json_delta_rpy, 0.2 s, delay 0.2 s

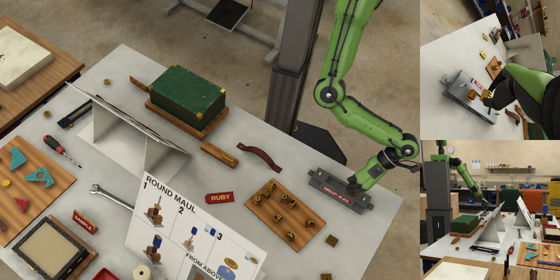R 246 -469 890, -42 13 -90, -29 -96 0, 8, tips 15 32 124, 15 64 125, 6 45 63, -10 42 56. Base. Camera 119 -1312 2150, -25 53 -81, 91 41 -1

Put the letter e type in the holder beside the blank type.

{"arm": {"grip": 0.00}}
